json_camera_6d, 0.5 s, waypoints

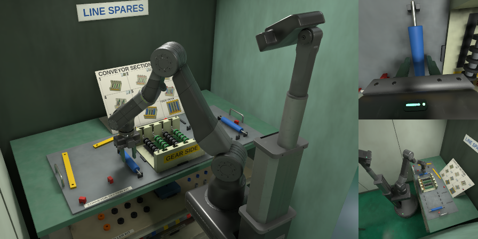R -231 174 1377, -1 88 48, 84 -26 48, 42. Base. Camera 873, 1 -87 -49
{"arm": {"position": [-0.231, 0.174, 1.377], "rotation": [-0.549, -0.403, 0.732, 0.836, -0.260, 0.484], "gripper": 0.042}, "base": [0.000, 0.000, 0.000]}

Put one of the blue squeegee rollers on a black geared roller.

{"arm": {"position": [-0.231, 0.189, 1.385], "rotation": [-0.549, -0.404, 0.731, 0.836, -0.259, 0.484], "gripper": 0.042}, "base": [0.000, 0.000, 0.000]}
